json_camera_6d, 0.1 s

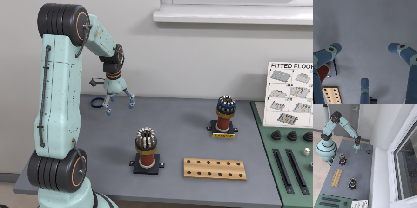R -168 7 1190, 1 79 61, 54 -52 66, 96, tips 0 -56 147, 48 28 147, -49 28 147. Base. Camera 1755, -1 -79 -62
{"arm": {"position": [-0.168, 0.007, 1.190], "rotation": [-0.842, -0.324, 0.431, 0.539, -0.521, 0.662], "gripper": 0.096, "thumb": [0.000, -0.056, 0.147], "index": [0.048, 0.028, 0.147], "middle": [-0.049, 0.028, 0.147]}, "base": [0.000, 0.000, 0.000]}

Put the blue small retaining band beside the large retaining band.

{"arm": {"position": [-0.198, -0.009, 1.238], "rotation": [-0.870, -0.302, 0.390, 0.494, -0.538, 0.683], "gripper": 0.096, "thumb": [0.000, -0.056, 0.147], "index": [0.049, 0.028, 0.147], "middle": [-0.049, 0.028, 0.146]}, "base": [0.000, 0.000, 0.000]}
